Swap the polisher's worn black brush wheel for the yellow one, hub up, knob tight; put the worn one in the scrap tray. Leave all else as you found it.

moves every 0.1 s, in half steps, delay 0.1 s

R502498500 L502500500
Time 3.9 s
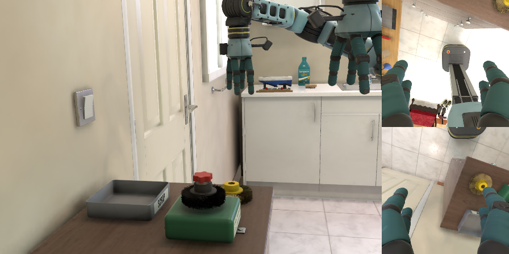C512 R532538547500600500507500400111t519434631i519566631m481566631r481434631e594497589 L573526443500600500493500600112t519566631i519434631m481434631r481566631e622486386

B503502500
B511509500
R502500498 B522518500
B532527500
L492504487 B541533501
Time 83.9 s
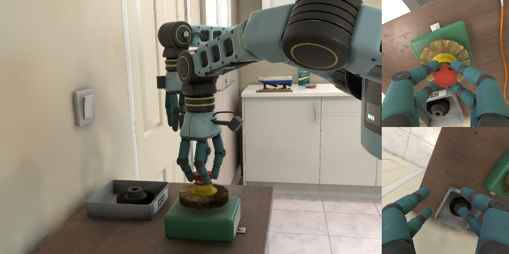C512 R490557520500600500522500402045t519469631i519530631m481531631r481470630e555508560 L503573463500600500430500429013t519514631i519485631m481483631r481515631e544504398

L504498496498654500500r500485493
L504498496498654500500
L504498496500654502500
L504498496500654502500
L504498496500654502500
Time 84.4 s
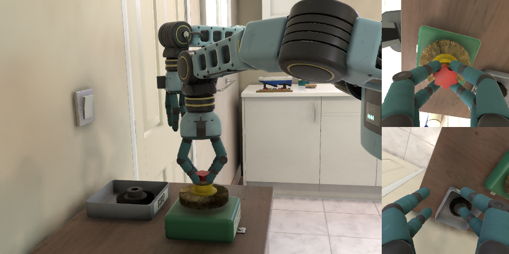C512 R490557520500600500522500402045t519469631i519530631m481531631r481470630e555508560 L503573463500600500401500512012t519514630i519486630m481484631r481515630e543508397

L504498496500652500500
L504498496500652500500
L504498496500654500500e496514500
L504498496500654502500
L504498496500654502500
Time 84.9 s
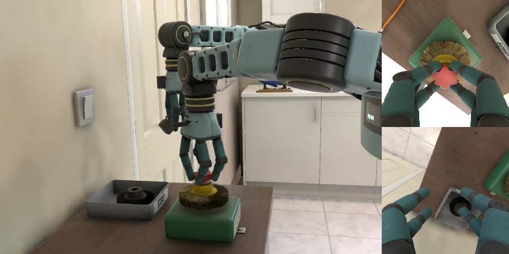C512 R490557520500600500522500402045t519469631i519530631m481531631r481470630e555508560 L503573463500600500457500590012t519514631i519486630m481484631r481515630e542511396

L504498496500654502500
L504498496500654500500
L504498496498654500500
L504498496498654500500
L504498496500654500500
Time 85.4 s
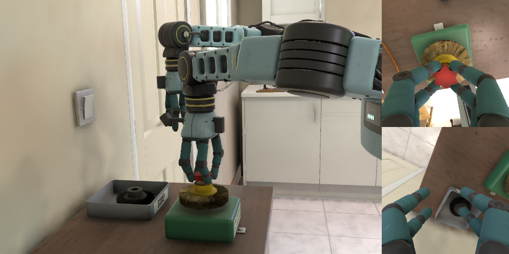C512 R490557520500600500522500402045t519469631i519530631m481531631r481470630e555508560 L503573463500600500554500584012t519514631i519486630m481484631r481515630e541514395

L504498496500654500500
L504498496500654500500
L504498496500654500500
L504498496500654500500
L504498496500646500500
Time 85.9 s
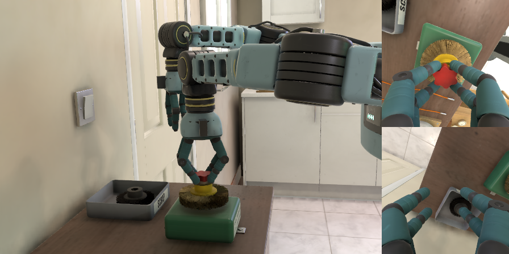C512 R490557520500600500522500402045t519469631i519530631m481531631r481470630e555508560 L503573463500600500600500499012t519514631i519486630m481484631r481515630e541517395

L504498496500608500500
L504498496500564502500
hold
hold
hold
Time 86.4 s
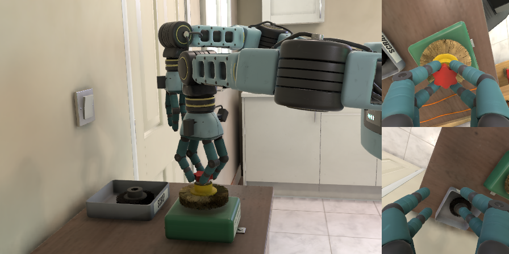C512 R490557520500600500522500402045t519469631i519530631m481531631r481470630e555508560 L503573463500600500578500437012t519514630i519486630m481484631r481515630e540518395

hold
L502498496500496500500t499490496m500517493
L502498496500490500500t499495498i500509496m500510496r500492497
L502498496500476500500t499506500i500497499m500498499r500503500
L502498496500458500500t499512501i500489501m500490501r500511501
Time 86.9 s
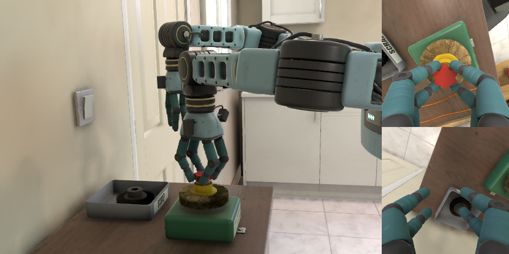C512 R490556520500600500522500402045t519469631i519530631m481531631r481470630e555508560 L503573463500600500578500438013t519514631i519485630m481484631r481515630e540518395

L502498496500424500500t499513501i500487501m500489501r500513501e503488506
L504498496500390500500t500511500i500488501m500490500r500512501
L504498498500366500500t500504500i500491500m500495500r500506500
L504498500500352500500i500498500m500499500r500501500
L502498500502348500500t500498500i500501500
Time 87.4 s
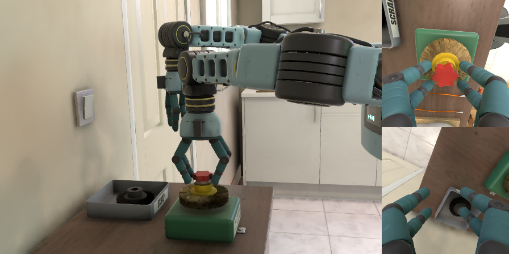C512 R490556519500600500522500402045t519469631i519530631m481531631r481470630e555508559 L503573462500600500600500492042t518529631i519470631m481472631r481528631e541516395

L502498498502346500500
L504498498502346500500t500499500i500502500
L504498496500346500500
L504498498500346500500
L504498498500346500500
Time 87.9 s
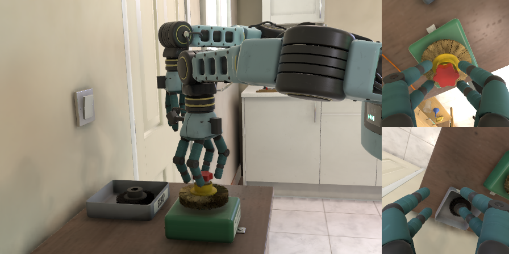C512 R490556520500600500522500402045t519469631i519530631m481531631r481470630e555508560 L503573462500600500560500580038t518527631i519472631m481473631r481527631e541514395

L502500498500346500500e505482507
L502500498500346500500
L502498498500346500500
L504498498500346500500
L504498498500346500500
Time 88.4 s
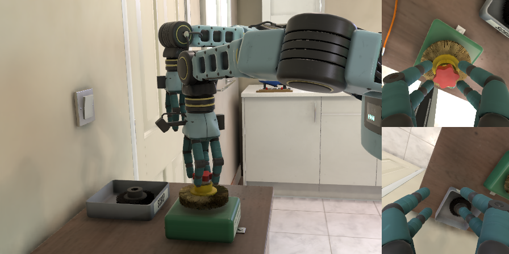C512 R490556520500600500522500402045t519469631i519530631m481531631r481470630e555508560 L503573462500600500464500593038t518527631i519473631m481473631r481527631e542511396

L504498498500346500500
L504500498500346500500
L502498498500346500500
L502498500502346500500
L502498498502346500500
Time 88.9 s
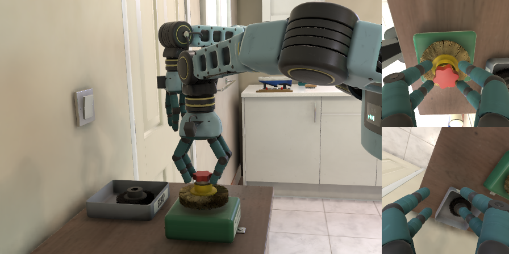C512 R490556520500600500522500402045t519469631i519530631m481531631r481470630e555508560 L503573462500600500402500519038t518527631i519473631m481473631r481527631e543508397

L502498498500346500500e510478513
L504500498500346500500
L504498498500346500500
L504498498500346500500
L502498498500346500500
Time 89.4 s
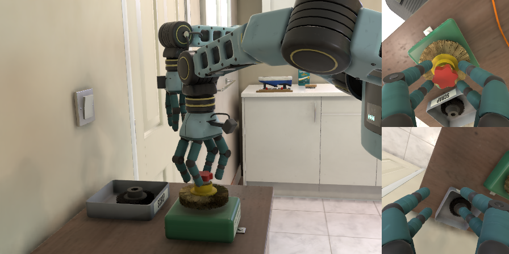C512 R490556520500600500522500402045t519469631i519530631m481531631r481470630e555508560 L503573462500600500432500426038t518527631i519473631m481473631r481527631e544504399

L502500498502354500500
L502498498502390500500
hold
hold
hold
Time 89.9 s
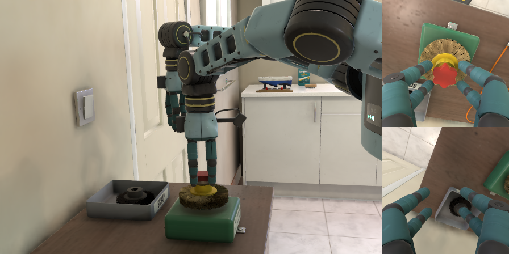C512 R490556520500600500522500402045t519469631i519530631m481531631r481470630e555508559 L503573462500600500502500400038t518527631i519473631m481473631r481527631e546501401

hold
hold
L504500498500504500500t500494500i500506500m500506500r500494500
L504500498500510500500t500488500i500512500m500512500r500488500
L504498498500522500500t500488500i500512500m500513500r500488500
L502498498500540500500t500497499i500504499m500505499r500496499
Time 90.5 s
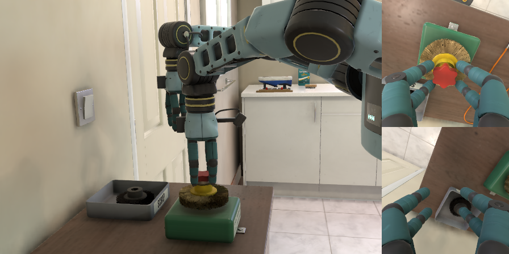C512 R490556520500600500522500402045t519469631i519530631m481531631r481470630e555508560 L503573462500600500503500400028t518521631i519477631m481478631r481522631e546500401

L502498498500574500500t500496498i500509497m500509497r500492497
L504498498498608500500t500492496i500515494m500515494r500486494
L504498496500634502500t500490496i500517493m500517493r500484493
L504498496500648502500r500486494
L504498496500652502500
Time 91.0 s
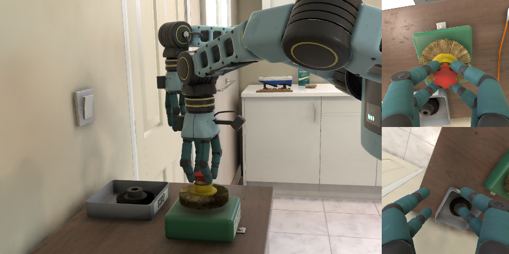C512 R490557520500600500522500402045t519469631i519530631m481531631r481470630e555508560 L503573463500600500455500411014t519515630i519484630m481485631r481515630e545503400

L504496496500654500500
L504496496498654500500
L504496496498654500500
L504496496500654502500
L504498496500654502500
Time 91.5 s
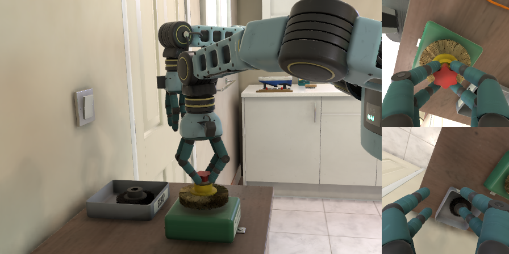C512 R490557520500600500522500402045t519469631i519530631m481531631r481470630e555508560 L503573463500600500400500500013t519515630i519485630m481485630r481515630e543508397

L504498496500654500500e496514498
L504496496500654500500
L502496496500654500500
L502498496500654502500
L502498496500654502500
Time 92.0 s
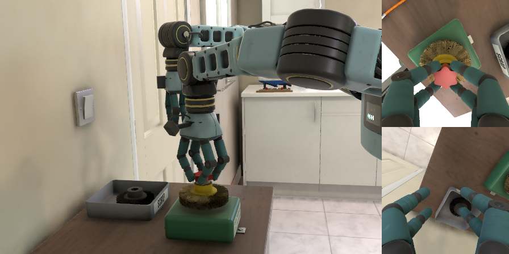C512 R490557520500600500522500402045t519469631i519530631m481531631r481470630e555508560 L503574463500600500439500579013t519515630i519485630m481485630r481515630e542510396

L504498496500654502500
L502496496500654500500
L502496496500654500500
L504496496500654500500
L504498496500654500500
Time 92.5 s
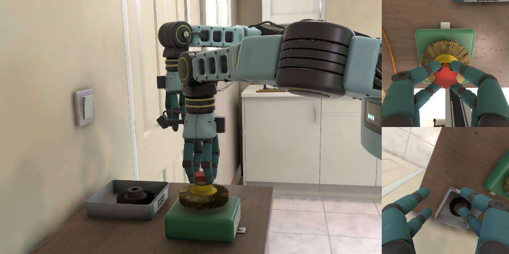C512 R490557520500600500522500402045t519469631i519530631m481531631r481470630e555508560 L503574463500600500544500590013t519515630i519485630m481486630r481515630e541514396

L504498496500654500500
L504498496500654500500
L504498496500654502500
L504496496500654502500
L504496496500654502500
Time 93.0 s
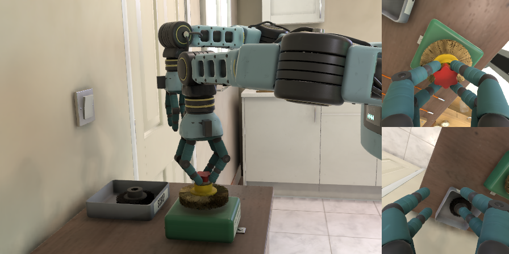C512 R490557520500600500522500402045t519469631i519530631m481531631r481470630e555508560 L503574463500600500598500520013t519515630i519485630m481486630r481515629e541516395

L504498496498648500500
L504498496498610500500
L504498496500566500500
hold
L504496496500510500500
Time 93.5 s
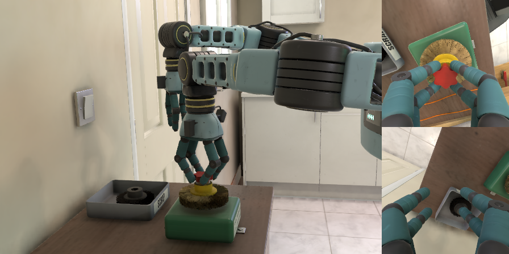C512 R490557520500600500522500402045t519469631i519530631m481531631r481470630e555508560 L503574463500600500580500440013t519514629i519485630m481486630r481515629e540518395

hold
hold
L504498498
hold
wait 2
L504498496500496500500t499494498i500512496m500512495r500489496
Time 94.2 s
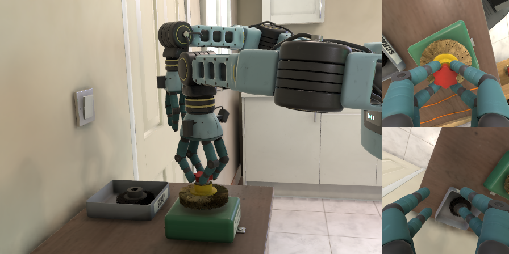C512 R490556520500600500522500402045t519469631i519530631m481531631r481470630e555508560 L503574463500600500577500436013t519514629i519485630m481486630r481515629e540518395

L504496496500490500500t500497499i500505498m500505498r500495498
L504496496500476500500t500501500i500499500m500499500r500501500
L504498496500458500500t500503500i500497500m500498500r500503500
L504498496500426500500t500505500i500496500m500496500r500505500
L504498496500396500500t499510501i500491500m500490500r500510501
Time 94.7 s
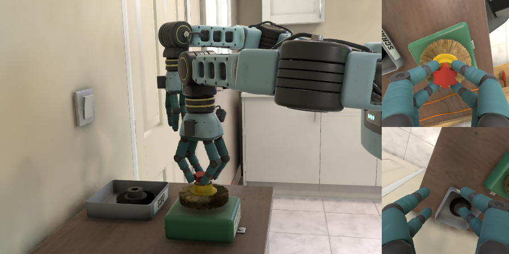C512 R490556520500600500522500402045t519469631i519530631m481531631r481470630e555508560 L503574463500600500584500447018t520517630i519482630m481483631r481517630e540518395

L502498496500372500500t499511501i500489500m500489500r500512501
L502498498502360500500t499507501i500490501m500492500r500507501
L502498498502356502500m500497501
L504498500500356502500i500499500
L504498498500356500500i500502500m500501500
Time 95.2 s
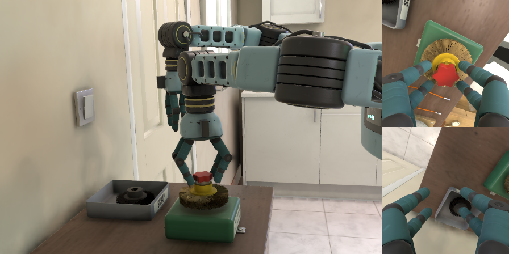C512 R490557519500600500522500402045t519469631i519530631m481531631r481470630e555508560 L502573462500600500596500527041t519527631i519471631m481472631r481527631e540517395

L504500500500356500500
L504500498502356500500
L502500498500356500500
L502498498500356500500e504486504
L502498498500356500500
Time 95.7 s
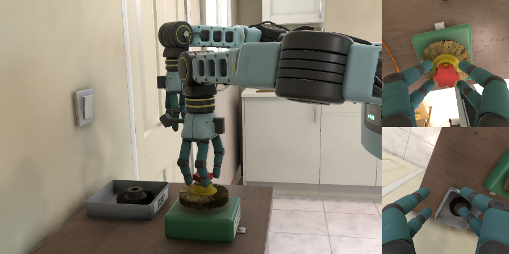C512 R490556520500600500522500402045t519469631i519530631m481531631r481470630e555508560 L503574462500600500534500594038t519527631i519473631m481473631r481527631e541516395

L504498498500356500500
L504498498500356502500
L504498498500356500500
L504498498500356500500
L504498498502356500500
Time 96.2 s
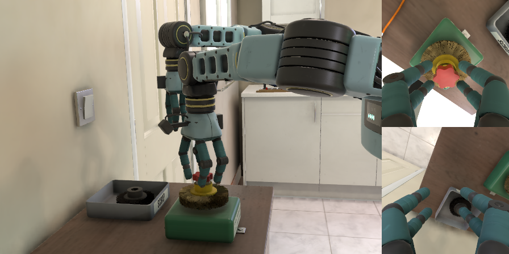C512 R490556520500600500522500402045t519469631i519530631m481531631r481470630e555508560 L503573462500600500444500583038t519527631i519473631m481473631r481527631e541513396

L502498498500356500500
L502500498500356500500
L502498498500356500500e505482511
L504500498500356500500
L504498498500362500500
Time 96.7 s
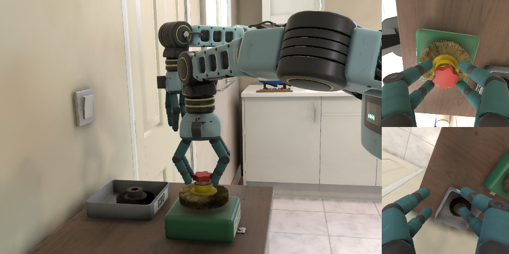C512 R490557520500600500522500402045t519469631i519530631m481531631r481470630e555508560 L503573462500600500400500503038t519527631i519473631m481473631r481527631e542511397

L504498498500398500500
hold
L502500498500474500500
hold
hold
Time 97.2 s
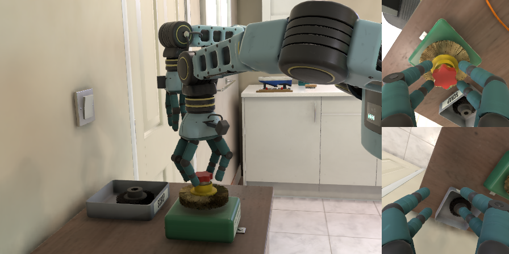C512 R490556520500600500522500402045t519469631i519530631m481531631r481470630e555508560 L503573462500600500413500451038t519527631i519473631m481473631r481527631e543508397

hold
L504498498502504502500t500494500i500505500m500506500r500495500
L504496498502510502500t500488500i500511500m500512500r500489500
L504496498500522502500t500488500i500512500m500512500r500489500
L502496498500540500500t500499500i500501500m500502500r500499500
L502498498500576500500t500498498i500506497m500509496r500494497
